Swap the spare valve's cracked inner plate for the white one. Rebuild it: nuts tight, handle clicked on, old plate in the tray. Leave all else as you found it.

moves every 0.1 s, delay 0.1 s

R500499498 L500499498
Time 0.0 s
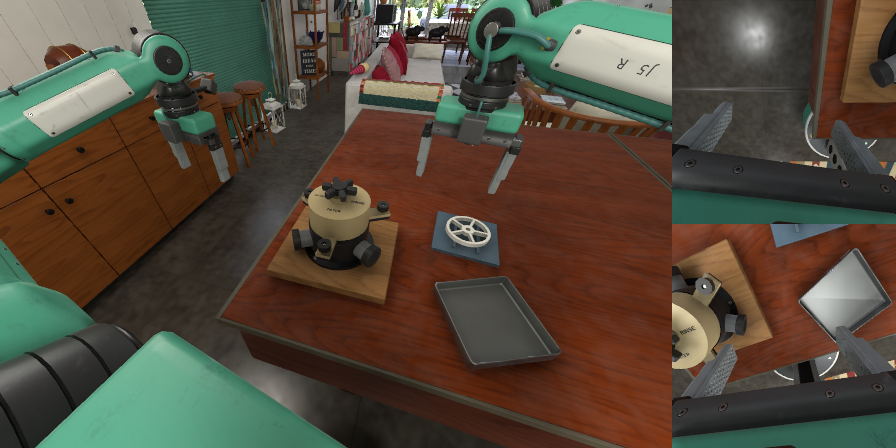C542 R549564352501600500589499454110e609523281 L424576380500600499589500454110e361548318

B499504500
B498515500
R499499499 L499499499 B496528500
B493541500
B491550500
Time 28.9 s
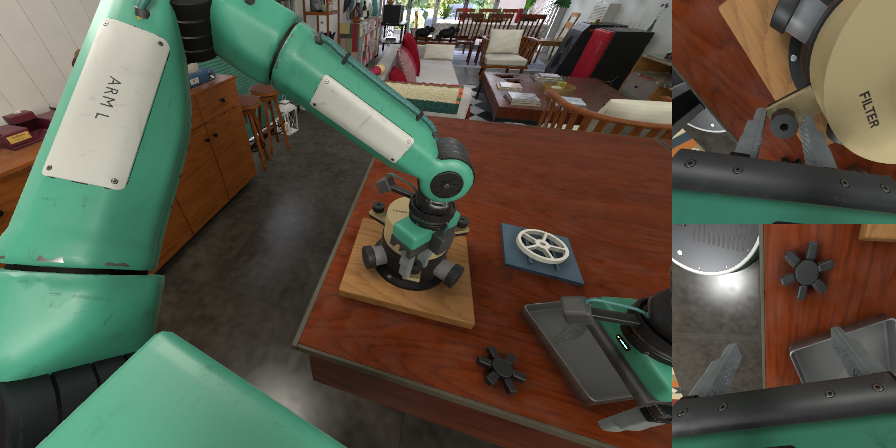C542 R587607286500600500508500600100e649534220 L534602334499600500583500556038e454500344

hold
L498499499500504500500
L498499499500523500500
L499499500500543499500e494517512
L499499500500553499500
L499499500500555500500e494520513
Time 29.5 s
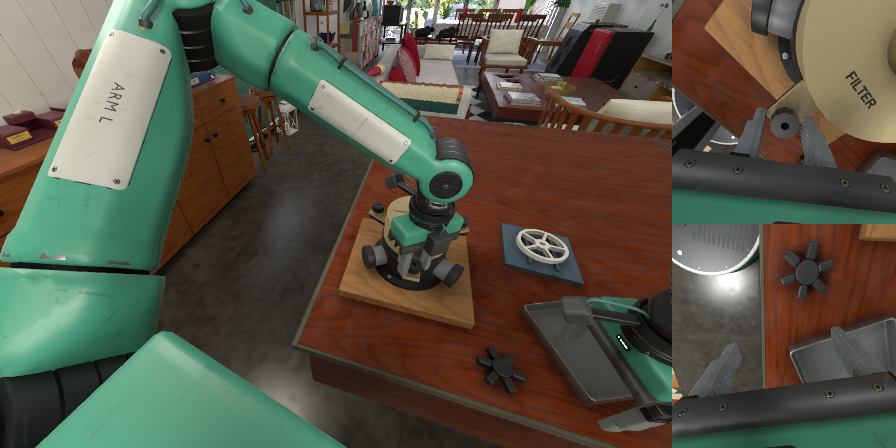C542 R587607286500600500508500600100e649534220 L534602334500600500597500525038e452504347

L499500500501555500500
L499499499501555500500e496518511
L499499499500555500500
L499499500500555500500e496517509
L499500500500555500500
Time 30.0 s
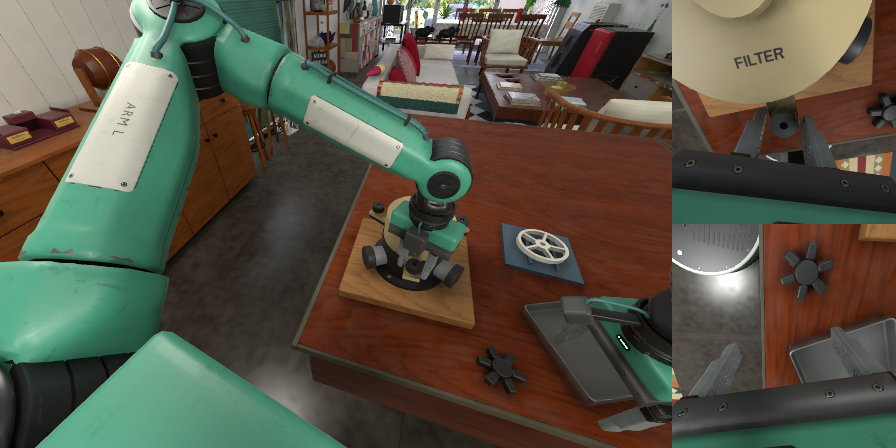C542 R587607286500600500508500600100e649534220 L534602334500600500571500429038e449514353

L499500499500555500500e498515507
L499499499500555500500
L499499499501555500500e498514506
L499500500501555499500
L499500499500555500500e499512505
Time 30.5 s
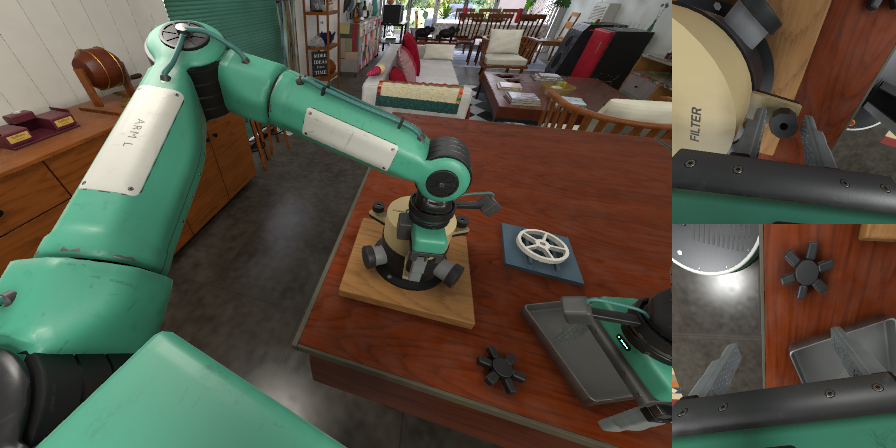C542 R587607286500600500508500600100e649534220 L534602334500600500474500403038e447522357

L499499499500555500500
L499499499500554500500e500511504
L499499500501554500500
L499499500501555499500
L499499499500555499500e498513504
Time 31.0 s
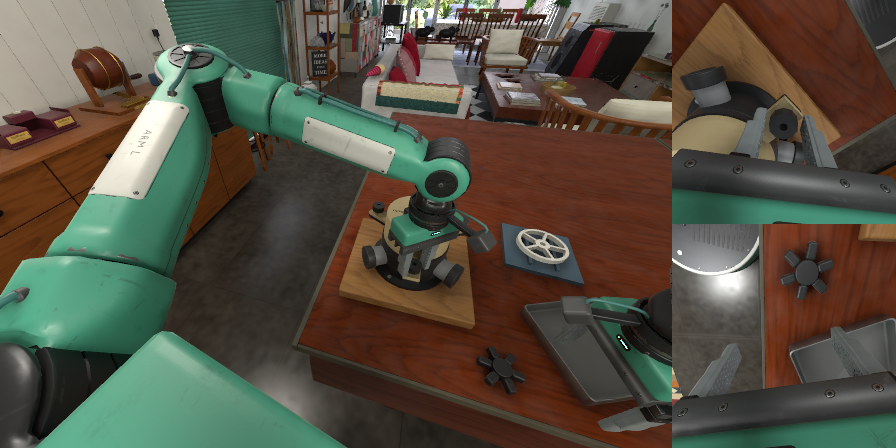C542 R587607286500600500508500600100e649534220 L534602334500600500404500473038e446528359

L499500499500555500500
L499500499501555500500e502509502
L499500500501555500500
L499498500500555500500e501508502
L499499499500551500500
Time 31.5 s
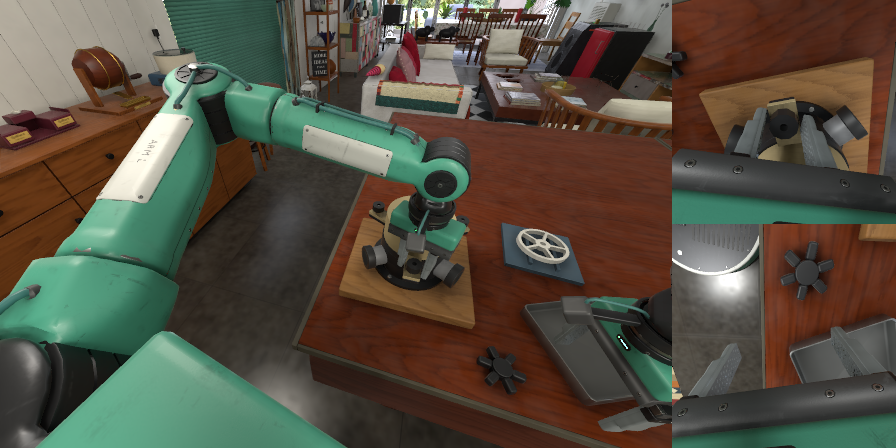C542 R587607286500600500508500600100e649534220 L534602334500600500428500570038e446534361

L499499499500532499500
hold
hold
R499499499
L499500499500500500462
